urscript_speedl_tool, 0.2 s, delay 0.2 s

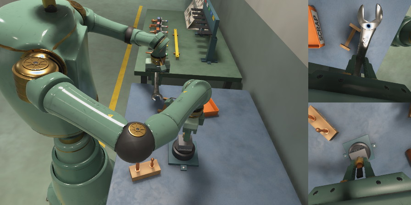R 154 623 538, 0 100 1, 16 -1 99, 23. L 41 618 864, -1 100 0, -100 -1 0, 23. Base. Camera 740, 3 65 76, 100 -5 0

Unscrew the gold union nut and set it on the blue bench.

speedl(in_tool([0.000, 0.000, 0.000, -0.03, -0.02, -2.14]), a=5) # right
rq_move(255) # right
speedl(in_tool([0.000, 0.000, 0.000, 0.00, 0.00, 0.00]), a=5) # left
rq_move(254) # left
set_base([0.000, 0.000, 0.00])
